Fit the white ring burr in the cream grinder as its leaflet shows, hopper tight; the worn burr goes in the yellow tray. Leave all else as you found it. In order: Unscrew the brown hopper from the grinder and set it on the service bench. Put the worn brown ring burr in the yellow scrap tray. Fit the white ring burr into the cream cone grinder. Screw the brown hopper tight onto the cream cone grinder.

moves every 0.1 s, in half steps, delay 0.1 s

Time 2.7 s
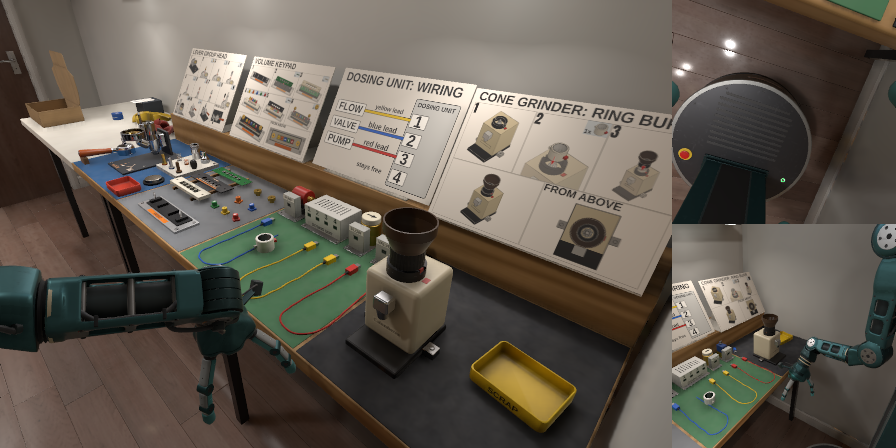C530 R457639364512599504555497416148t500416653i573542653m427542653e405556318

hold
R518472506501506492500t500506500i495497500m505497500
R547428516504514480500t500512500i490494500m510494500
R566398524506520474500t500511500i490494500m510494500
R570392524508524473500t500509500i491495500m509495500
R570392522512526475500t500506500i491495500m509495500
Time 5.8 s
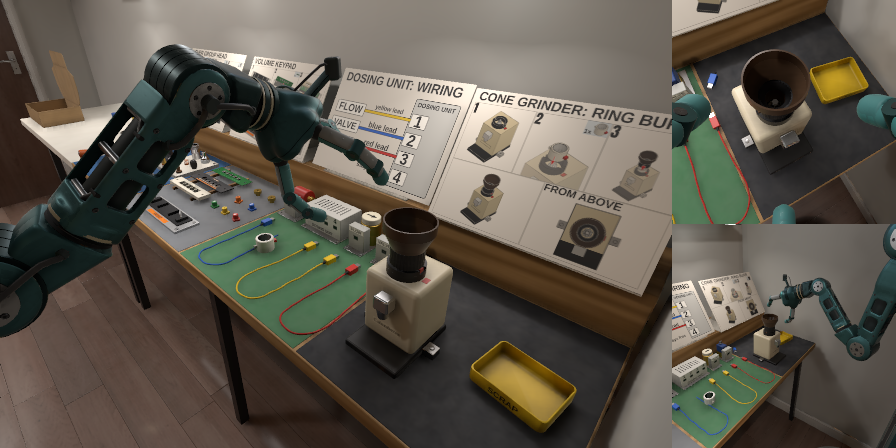C530 R503554376567572516491529405109t500437653i555531652m445531652e416556322

hold
hold
R500500500
hold
hold
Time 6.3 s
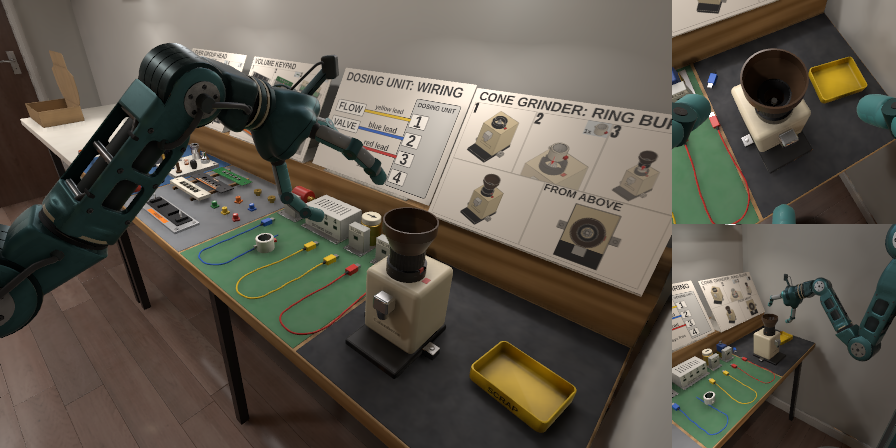C530 R502553375567572516491530405109t500437653i555531652m445531652e416556322

E489502
E466505
E433510
E400514
E374518
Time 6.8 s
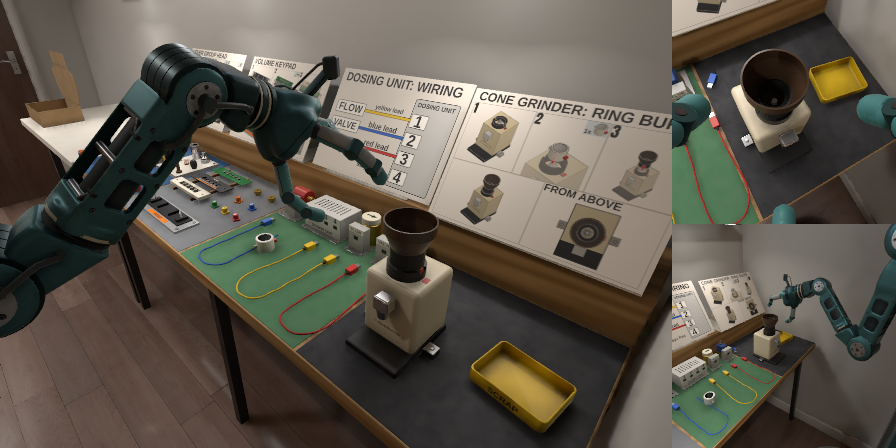C530 R502553375567572516491529405109t500437653i555531652m445531652e416556322

E360520
E359520
E371519
E396515
E431510
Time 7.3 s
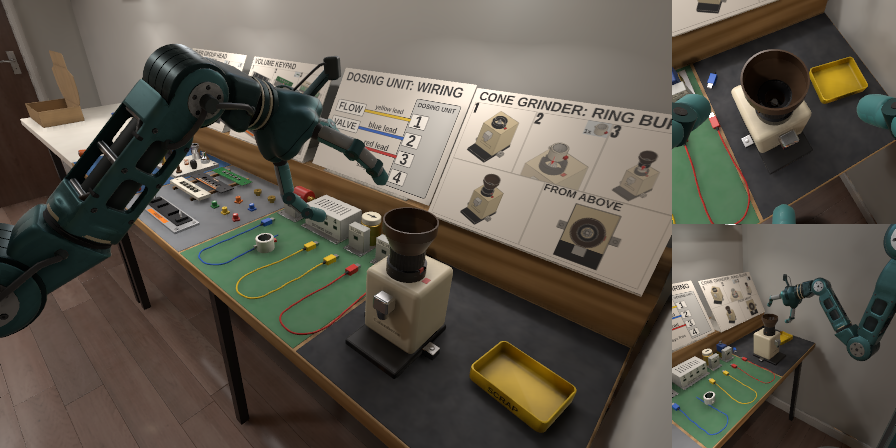C530 R502554375567572516491529405109t500437653i555531652m445531652e416556322

hold
hold
hold
hold
hold
hold
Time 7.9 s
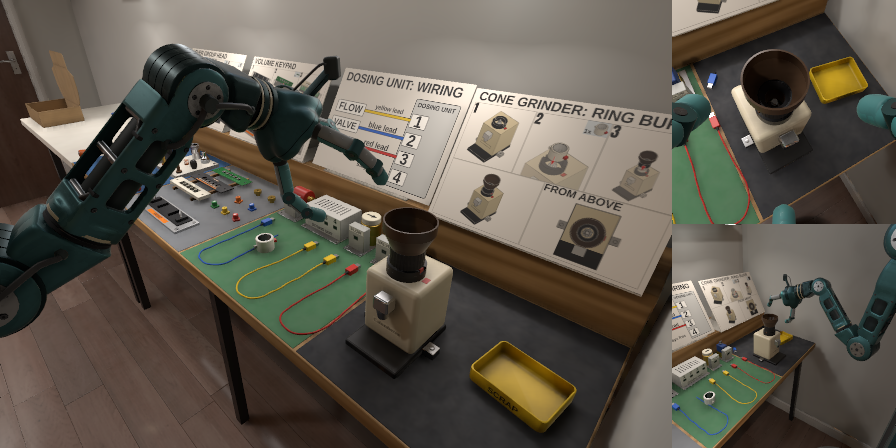C530 R502554376567572516491529405109t500437653i555531652m445531652e416556322

R505504503494498501500
R533520522471490504500
R563536545445482506500
R576542556432478514500
R569540552432480522500
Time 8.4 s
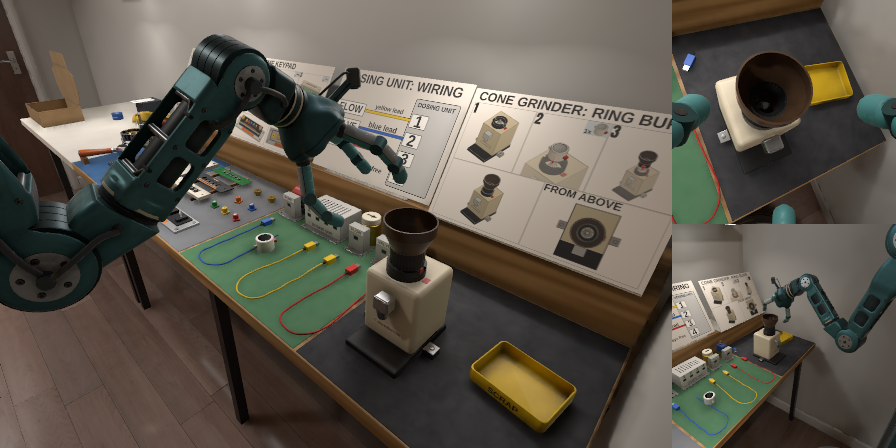C530 R511559381564577501499502400109t500437653i555531652m445532652e426554330

R555528540437482532500
R540520530441484540500
R528512519451488540500
R522512515461492536500
R519514511466492532500
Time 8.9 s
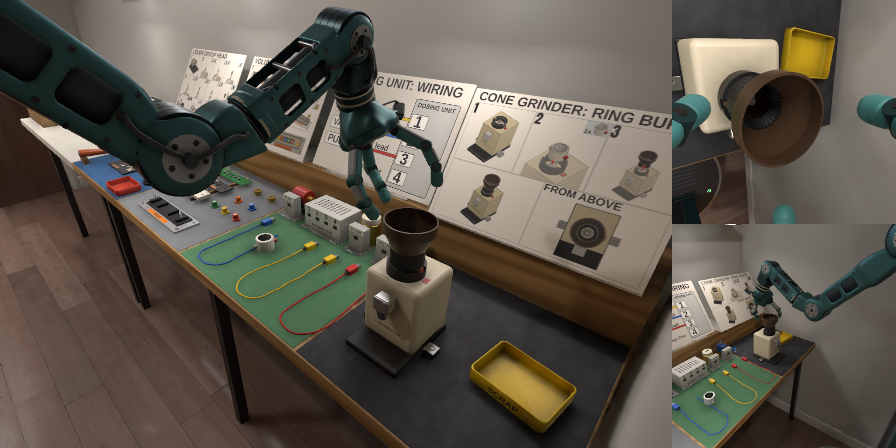C530 R522566389540585465521454414109t500437652i555532652m445531652e453534354

R520522506470492526500
R521530502478492519500
R519536496484494513500
R515536486492496509500
R511538481498498503500
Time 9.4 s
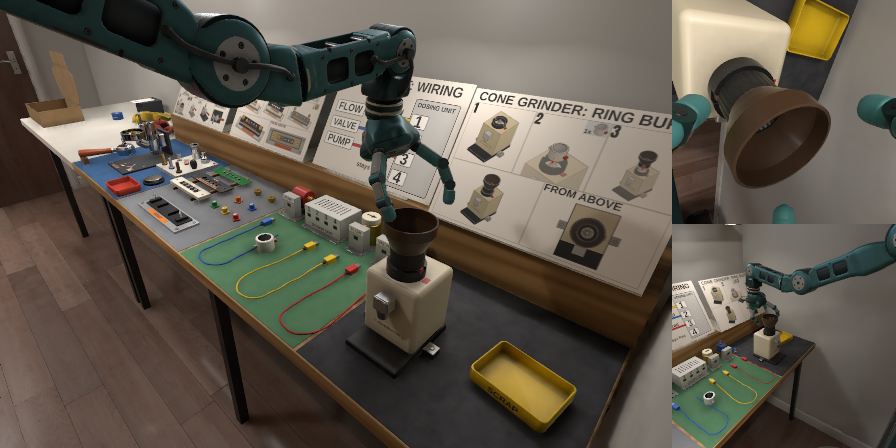C530 R528573389527581447536441428109t500437652i555532652m445531652e466513365

R509538480
R510534482
R505522489
hold
R499500502
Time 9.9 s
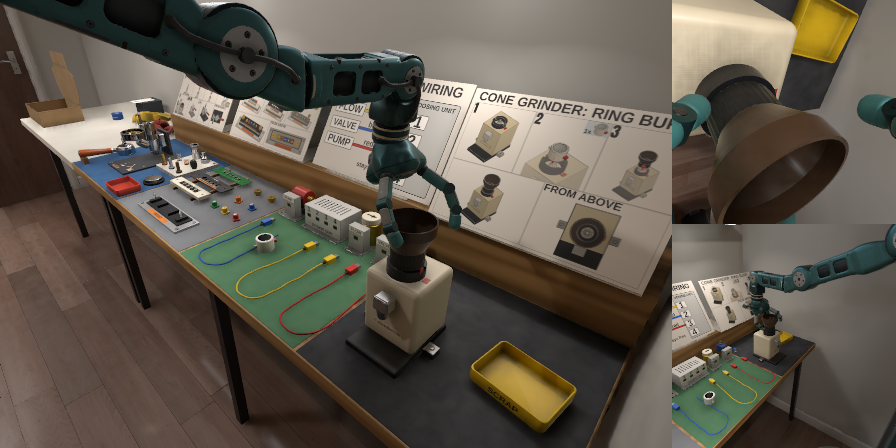C530 R530580385527581447537441428109t500437652i555532652m445531652e469510363

hold
hold
Rt500502500i499499500
R497496498t500508500i494497500m505497500
R496492495t500513500i489494500m510494500
R496494495t500510500i489494500m510494500
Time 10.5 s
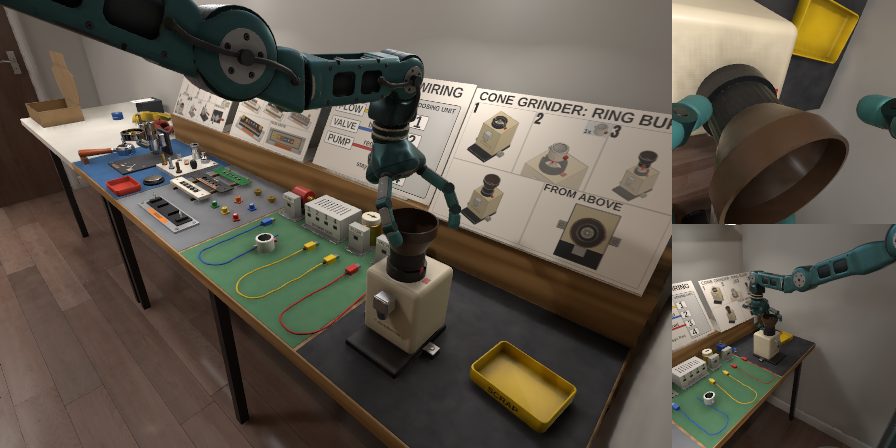C530 R529580385527581448537441428106t500439653i553531652m446531652e468512363

Rt500506500i489494500m510494500
R498500499t500493500i495497500
Rt500499500i494496499m507496499
Rt500502500i495497499m507496499
R500500500500494500500t500509499i490494498m512493498
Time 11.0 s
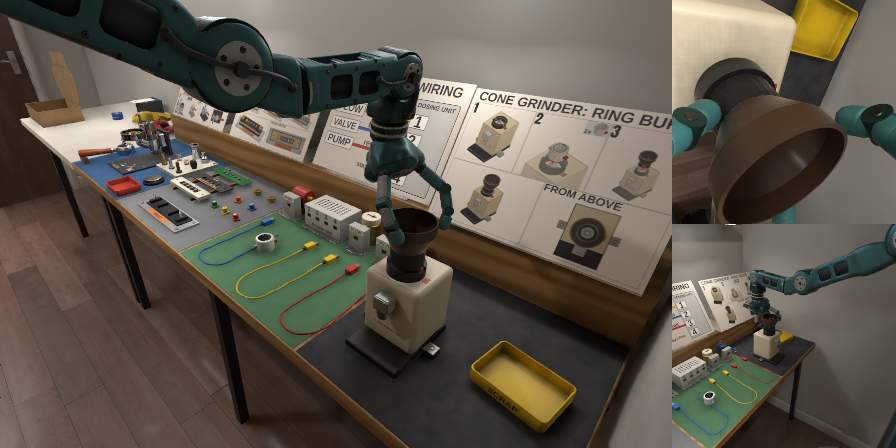C530 R529579384527581448537441428087t500443653i541524652m456525653e468514362

R499500502500466500500t500510499i488493498m514492498
R498500499500436500500t500510499i487492498m515491498
R498500499498418499500t500510499i486492497m516491497
R498500496498408499500t500511499i484491497m517490497
R498500496497402498500t500512499i483490496m518490497
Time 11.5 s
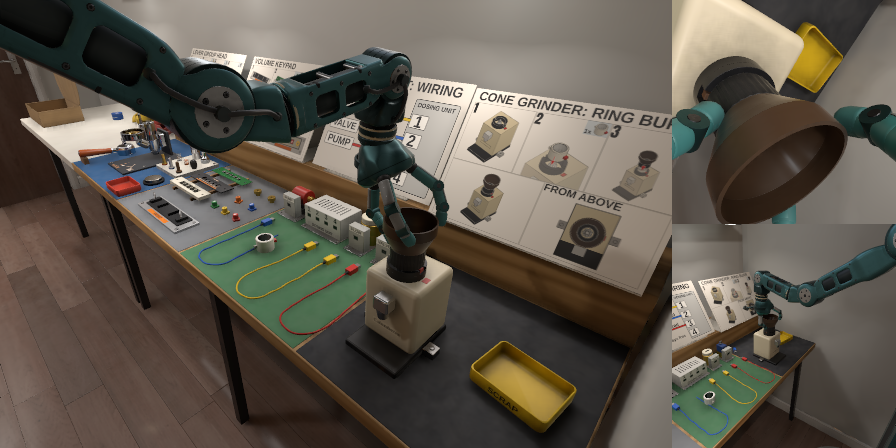C530 R529579384544581462561442446082t500446652i540523652m458524652e461525357

R499500494497402498500t500513499i482490496m519490497
R500500493497402498500t500514499i480489495m520489496
R503500492499404497500t500515499i479488495m521489496
R503500492499406497500t500516499i478488494m522488495
R504500491499404497500t500517498i476487493m523488494
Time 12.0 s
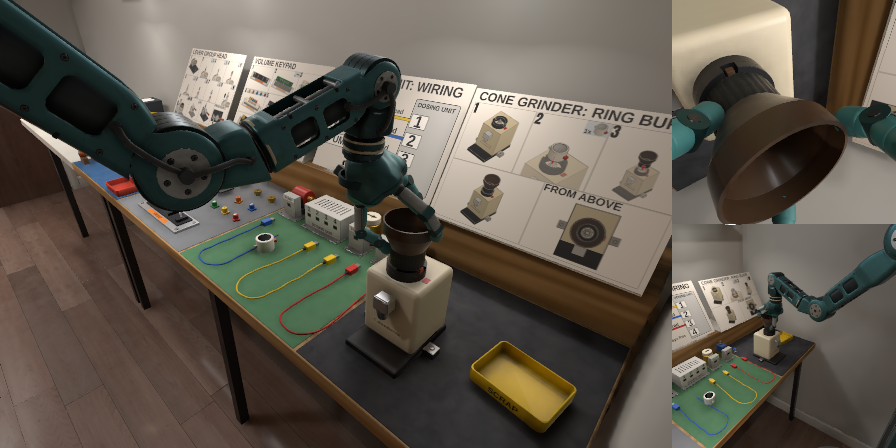C530 R529579385558581512579441514082t500447652i540523652m459524652e455536347

R506500492499404497500t500518498i475486493m524487494
R508500491499406497500i474485492m525487493
R508500491499406497500t500519497i473485491m526486492
R510500492499404497500t500520497i472484491m528486492
R512500493501404498500t500521497i470484490m529485491
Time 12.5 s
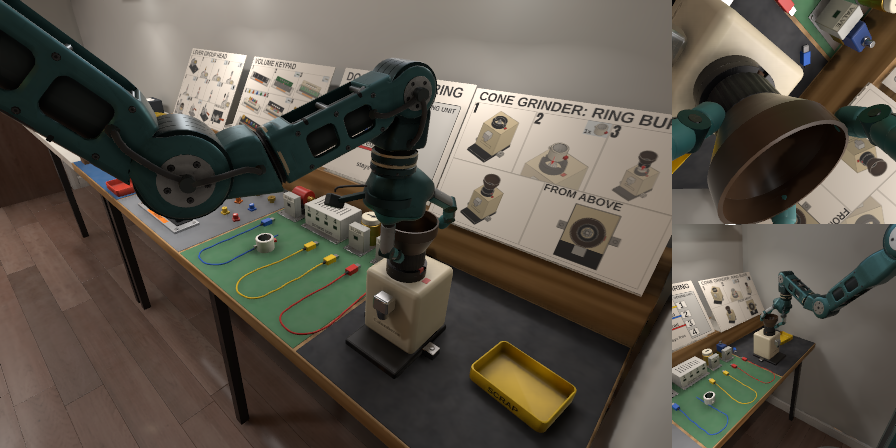C530 R528579386528581552539441571081t500447652i540523652m459524652e461534342

R514500493501406498500t500522497i469483489m530485491
R513500495501408498500i469483489m530485491
R515498496501410498500i470484490m530485491
R515498496501430498500i470484490m530485491
R513498495502464497500i470484490m530486491
